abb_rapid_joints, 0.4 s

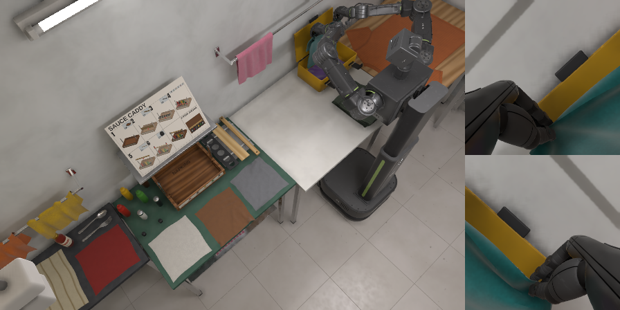R joints 108 55 -108 103 48 -51 67, 640 -249 340, 35 0 -94, 94 0 35, 0, tips 13 30 106, 19 43 106, 3 43 105, -11 38 102, -23 40 92. L joints 115 0 -118 79 58 -61 96, 640 -81 340, 35 0 -94, -94 0 -35, 2, tips 12 -31 105, 16 -44 106, 3 -46 105, -11 -38 102, -23 -40 92. Torso joints 779. Base. Camera -370 1198 1821, 43 -24 -87, -64 -76 -10
T_ROB_R: MoveAbsJ [108.4,55.4,-108.0,103.1,47.8,-50.5,67.3], vmax, fine, tool0;
T_ROB_R: g_MoveTo 0.3;
T_ROB_R: Set_thumb [12.7,29.9,105.5];
T_ROB_R: Set_index [18.9,42.6,105.6];
T_ROB_R: Set_middle [2.6,43.0,105.3];
T_ROB_R: Set_ring [-10.9,38.1,102.1];
T_ROB_R: Set_little [-22.8,39.6,91.5];
T_ROB_L: MoveAbsJ [114.9,-0.4,-117.7,78.9,58.5,-61.1,95.8], vmax, fine, tool0;
T_ROB_L: g_MoveTo 1.6;
T_ROB_L: Set_thumb [12.4,-30.8,105.1];
T_ROB_L: Set_index [16.2,-43.7,105.9];
T_ROB_L: Set_middle [3.0,-46.4,105.3];
T_ROB_L: Set_ring [-10.8,-38.4,101.7];
T_ROB_L: Set_little [-23.5,-40.3,91.8];
Set_torso [779.4];
Set_base [0.0,0.0,0.0];

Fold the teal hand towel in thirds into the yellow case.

T_ROB_R: MoveAbsJ [106.7,52.2,-109.1,97.5,55.2,-50.0,62.1], vmax, fine, tool0;
T_ROB_R: g_MoveTo 0.0;
T_ROB_R: Set_thumb [15.2,55.8,94.6];
T_ROB_R: Set_index [16.5,29.2,99.4];
T_ROB_R: Set_middle [4.0,37.3,102.2];
T_ROB_R: Set_ring [-10.8,37.7,101.9];
T_ROB_R: Set_little [-22.7,39.6,91.5];
T_ROB_L: MoveAbsJ [110.6,-1.3,-116.6,72.8,64.1,-59.3,88.8], vmax, fine, tool0;
T_ROB_L: g_MoveTo 0.2;
T_ROB_L: Set_thumb [15.5,-54.3,95.2];
T_ROB_L: Set_index [16.4,-29.6,99.7];
T_ROB_L: Set_middle [3.3,-40.6,102.6];
T_ROB_L: Set_ring [-10.7,-38.8,102.5];
T_ROB_L: Set_little [-23.4,-40.3,91.8];
Set_base [-0.1,0.1,0.0];
